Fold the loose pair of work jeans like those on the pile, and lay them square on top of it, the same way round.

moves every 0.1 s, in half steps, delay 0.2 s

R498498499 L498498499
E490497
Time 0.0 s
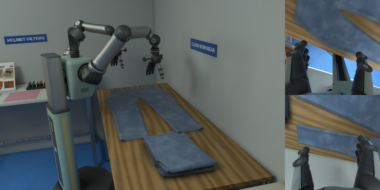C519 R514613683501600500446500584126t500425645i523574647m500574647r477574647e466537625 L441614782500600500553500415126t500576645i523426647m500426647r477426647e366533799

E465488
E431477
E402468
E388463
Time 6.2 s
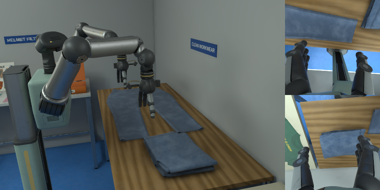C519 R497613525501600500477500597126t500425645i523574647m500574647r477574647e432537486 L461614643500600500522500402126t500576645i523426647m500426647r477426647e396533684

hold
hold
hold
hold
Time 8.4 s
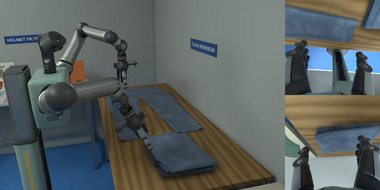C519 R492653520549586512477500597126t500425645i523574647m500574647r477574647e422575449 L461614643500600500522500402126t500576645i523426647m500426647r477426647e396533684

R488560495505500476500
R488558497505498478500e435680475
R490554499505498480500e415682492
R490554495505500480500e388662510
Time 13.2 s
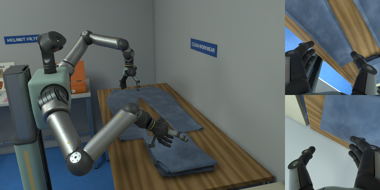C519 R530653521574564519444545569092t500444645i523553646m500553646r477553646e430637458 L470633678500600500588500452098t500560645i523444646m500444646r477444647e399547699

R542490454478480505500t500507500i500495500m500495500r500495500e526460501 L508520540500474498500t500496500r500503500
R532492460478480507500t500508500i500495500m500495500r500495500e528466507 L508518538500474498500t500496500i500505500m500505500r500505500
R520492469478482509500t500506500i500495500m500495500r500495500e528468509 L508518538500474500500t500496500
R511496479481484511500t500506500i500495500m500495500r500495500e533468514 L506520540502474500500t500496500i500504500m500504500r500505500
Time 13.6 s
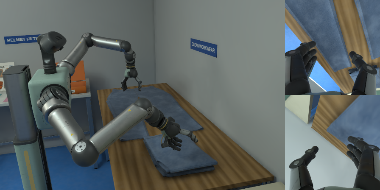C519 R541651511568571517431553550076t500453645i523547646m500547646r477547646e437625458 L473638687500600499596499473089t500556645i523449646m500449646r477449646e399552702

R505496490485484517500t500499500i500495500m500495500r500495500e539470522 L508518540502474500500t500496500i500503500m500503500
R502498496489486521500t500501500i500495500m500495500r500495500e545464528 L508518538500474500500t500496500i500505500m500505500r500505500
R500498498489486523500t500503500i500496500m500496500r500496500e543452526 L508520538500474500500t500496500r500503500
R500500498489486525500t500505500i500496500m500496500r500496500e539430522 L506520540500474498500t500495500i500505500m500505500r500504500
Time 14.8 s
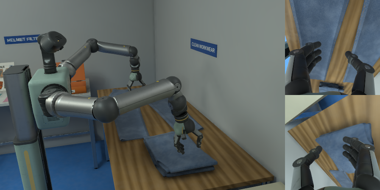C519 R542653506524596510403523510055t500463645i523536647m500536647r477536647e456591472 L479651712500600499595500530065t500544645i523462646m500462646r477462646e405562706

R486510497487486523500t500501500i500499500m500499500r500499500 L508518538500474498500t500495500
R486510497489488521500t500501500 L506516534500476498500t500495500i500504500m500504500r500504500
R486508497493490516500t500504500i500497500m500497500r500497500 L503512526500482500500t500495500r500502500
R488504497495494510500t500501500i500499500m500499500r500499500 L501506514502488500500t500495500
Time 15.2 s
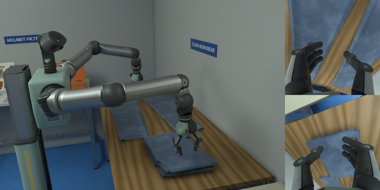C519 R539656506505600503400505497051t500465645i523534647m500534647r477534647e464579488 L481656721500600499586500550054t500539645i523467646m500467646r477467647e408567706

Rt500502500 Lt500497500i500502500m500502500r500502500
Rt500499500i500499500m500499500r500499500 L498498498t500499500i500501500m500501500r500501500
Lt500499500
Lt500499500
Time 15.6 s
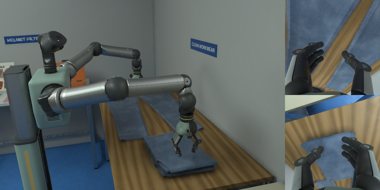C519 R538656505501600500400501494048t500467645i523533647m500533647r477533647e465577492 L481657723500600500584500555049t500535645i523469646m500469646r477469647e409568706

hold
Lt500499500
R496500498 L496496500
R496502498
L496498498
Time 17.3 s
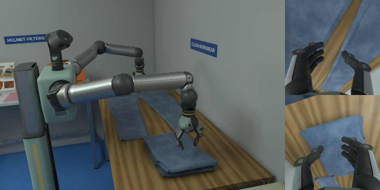C519 R544657526500600500400500495048t500466645i523532647m500532647r477532647e472578513 L488657744500600500584500555048t500534645i523469646m500469646r477469647e416568727

B531555499
B532558499
B534561500
B534562500
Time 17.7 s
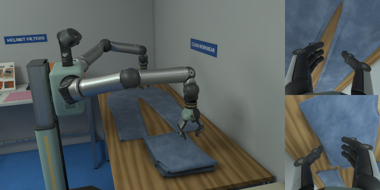C519 R552657551500600500400500495048t500466645i523532647m500532647r477532647e479578539 L496656769500600500584500554048t500534645i523469646m500469646r477469647e424568753

B534561499
B534561499
B534560499
B533558499
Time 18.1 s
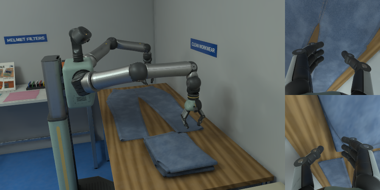C519 R560657581501600500400501495048t500466645i523532647m500532647r477532647e488578568 L505657799500600500584500554048t500534645i523469646m500469646r477469647e433568783

B531555499
B528551500
B526548500
B523542499
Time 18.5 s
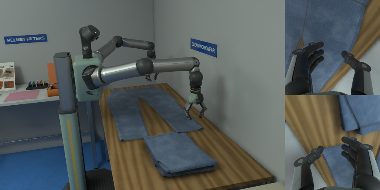C519 R568657604500600500400500495048t500466645i523532647m500532647r477532647e494578588 L513657823500600500584500554048t500534645i523469646m500469646r477469647e439568803

B521537499
B517531499
B514525500
B510517500
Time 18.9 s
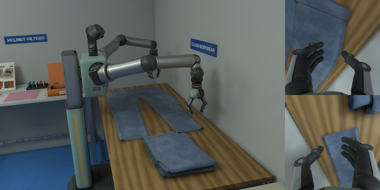C519 R573656623501600500400501496048t500466645i523532647m500532647r477532647e500578609 L519657842500600500584500554048t500534645i523469646m500469646r477469647e446568824

B506510500
hold
hold
hold
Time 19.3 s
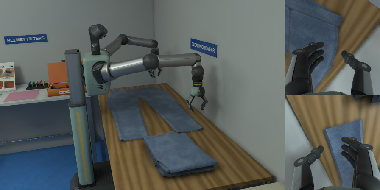C519 R575657631500600500400500496048t500466645i523532647m500532647r477532647e503578618 L521657849500600500584500554048t500534645i523469646m500469646r477469647e449568833

hold
hold
hold
hold
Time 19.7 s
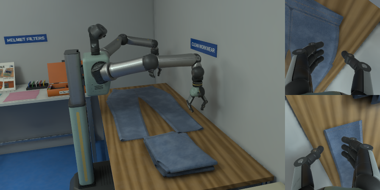C519 R575657630501600500400501496048t500466645i523532647m500532647r477532647e503578618 L521656848500600500584500554048t500534645i523469646m500469646r477469647e449568833

hold
hold
E510502
E532508
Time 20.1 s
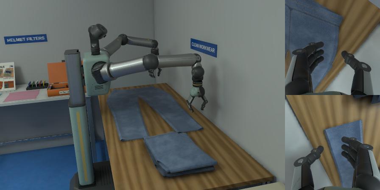C519 R575657630500600500400500496048t500466645i523532647m500532647r477532647e503578618 L521657849500600500584500554048t500534645i523469646m500469646r477469647e449568833

E554514
E560516
E545512
hold
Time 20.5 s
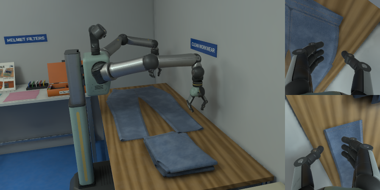C519 R575657630500600500400500496048t500466645i523532647m500532647r477532647e503578618 L521657849500600500584500554048t500534645i523469646m500469646r477469647e449568833

hold
hold
hold
hold
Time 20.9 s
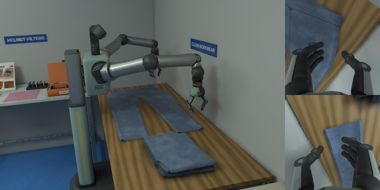C519 R575657630500600500400500496048t500466645i523532647m500532647r477532647e503578618 L521657849500600500584500554048t500534645i523469646m500469646r477469647e449568833

hold
R496508499 L496508499
R496520499 L495520497
R496534501500500502500e509510514 L493534496500500502500
R498542502e513510519 L493542496
R498544502500500502500e511522515 L493546496500500502500e513536507
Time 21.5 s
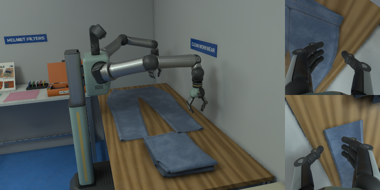C519 R575660630500600500400500496048t500466645i523532647m500532647r477532647e503579618 L521660848500600500584500554048t500534645i523469646m500469646r477469647e449570834

R496546499500500502500 L491546496500500502500e513538507
R496546499500500502500 L491546496500500502500e514532503
R496544499500500502500 L491544494500500502500e512532502
R496546499500500502500 L491546496500500502500e511538504
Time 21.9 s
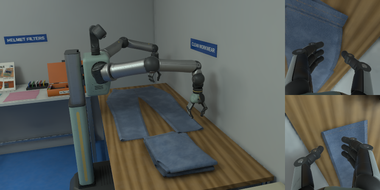C519 R575669630498600500400498496048t500466645i523532647m500532647r477532647e504582619 L520669848498600500584502554048t500534645i523469646m500469646r477469647e450575835

R496544501500500502500 L492544498500500502500e512532500
R496536501500500502500 L493536496e513526498
R496524499 L495524497
R496512499 L496512497500500500500
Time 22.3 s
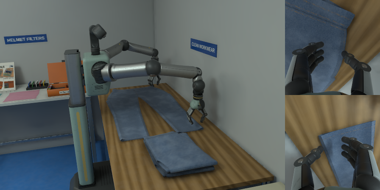C519 R575679630496600499400496496048t500466645i523532647m500532647r477532647e506588621 L518679847496600499584504554048t500534645i523469646m500469646r477469647e451581837

R496502499
hold
hold
hold
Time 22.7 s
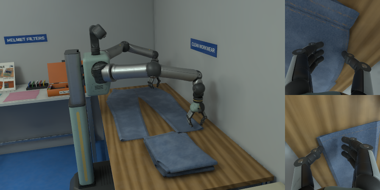C519 R575683630496600499400496496048t500466645i523532647m500532647r477532647e507590622 L518683847496600499584504554048t500534645i523469646m500469646r477469647e451584837

hold
R496496497
L496498499
hold
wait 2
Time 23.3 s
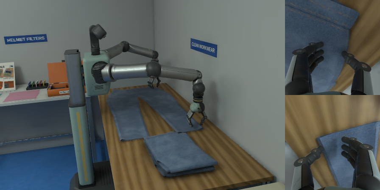C519 R575682630496600499400496496048t500466645i523532647m500532647r477532647e506590621 L518683847496600499584504554048t500534645i523469646m500469646r477469647e451584837

R498500502 L498500500
R498502500 L498502500
R496504499 L498504500
R496506499 L498504500
R496506499 L496504499
R496506499 L496504497
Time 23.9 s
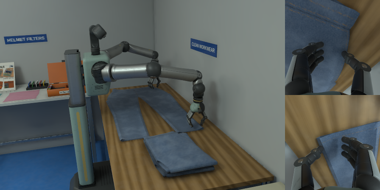C519 R575683630496600499400496496048t500466645i523532647m500532647r477532647e507590621 L518683847496600499584504554048t500534645i523469646m500469646r477469647e451584837

R496504499 L496504499
R496504499 L498506500
R498504500 L498506500
R498506500 L498504500
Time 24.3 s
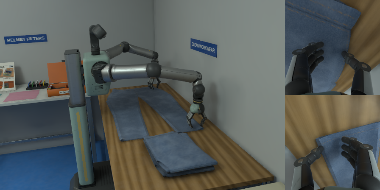C519 R575685630496600499400496496048t500466645i523532647m500532647r477532647e507591621 L518685847496600499584504554048t500534645i523469646m500469646r477469647e451585837

R496506499 L498502500
R496504499 L496504499
R496504499 L496504497
R496504499 L498504500
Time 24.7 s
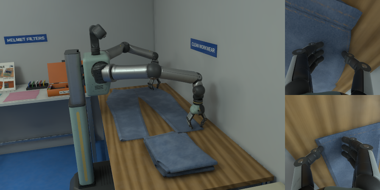C519 R575686630496600499400496496048t500466645i523532647m500532647r477532647e507592622 L518686847496600499584504554048t500534645i523469646m500469646r477469647e452585837

R496504499 L498504500
R496506499 L498506500
L498506498
L496506497
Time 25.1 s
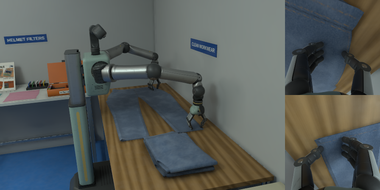C519 R575687630496600499400496496048t500466645i523532647m500532647r477532647e507592621 L517687847496600499584504554048t500534645i523469646m500469646r477469647e452586837

Rt500500501
hold
Lt500499500r500499500
Lm500499500
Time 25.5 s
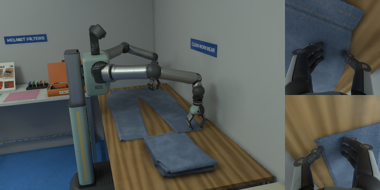C519 R575687630497600499400497496048t500467645i523532647m500532647r477532647e507592621 L518688847497600500584503554048t500534645i523469646m500468646r477468647e452586837

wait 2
R496506501500500500500 L496504497500500500500i500499500
L496504497500500498500
R494504499500500498500t500499500
Rt500501500
R494504501t500505499i500498500m500498500r500498500 L495504497500500500500t500496500i500502500m500502500r500502500
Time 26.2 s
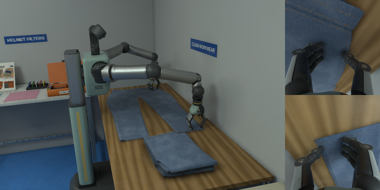C519 R575687630498600499400498496048t500467645i523532647m500532647r477532647e506592619 L518688847498600500584502554048t500533645i523468646m500468646r477468646e451586838

R492504500t500510498i500495499m500495499r500495499 L493506496t500490498i500505499m500505499r500505499
R490504500t500516496i500492499m500492499r500492499 L491504496t500483496i500509499m500509499r500509499
R492504500t500521494i500489498m500489498r500489498 L493504496t500478494i500512498m500512498r500512498
R494504499i500490498m500490498r500490498 L495504497i500511498m500511498r500511498
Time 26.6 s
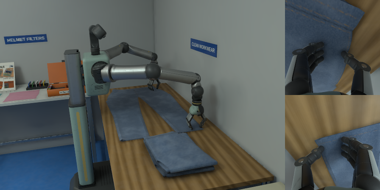C519 R574687630499600499400499496043t500469645i523530646m500530646r477530646e505592618 L517688847498600500584502554044t500531644i523470646m500470646r477470646e450586838

R494504499t500512497i500491499m500491499r500491499 L495502497t500487496i500510498m500510498r500510498
R494502499t500505500 L495502497t500495499i500507499m500507499r500507499
R494502499t500501501 L495502497t500499501i500504500m500505500r500505500
R494504499t500498503i500498501m500498501r500498501 L495502497t500503503i500501501m500502501r500502501
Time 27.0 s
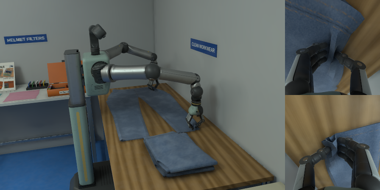C519 R573688630498600499400498496015t500488640i523520644m500521644r477521644e505592617 L516688846498600500584502554015t500512639i523481644m500480644r477480644e449586839

R494504499r500498501 L495504497
R494504499t500497502r500499501 L495504497t500503502m500500501
R492506498t500500501i500499501m500499501r500499501 L495504497t500500501i500501501m500501501r500501501
R492506498t500500501 L495504497
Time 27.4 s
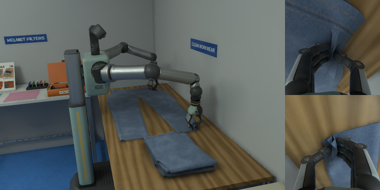C519 R572688630498600499400498496011t500488642i523517645m500517645r477517645e504592616 L515688845498600500584502554011t500512641i523484644m500484644r477484644e448586839

R492504498t500503499i500498500m500498500r500498500 L493504496t500496499i500503500m500502500r500503500
R492506498t500504499i500498500m500498500r500498500 L493504496t500494499i500503500m500503500r500503500
R492506498t500508497i500496499m500496499r500496499 L491504496t500490496i500505499m500505499r500505499
R490504498 L491504496i500505499m500505499r500505499
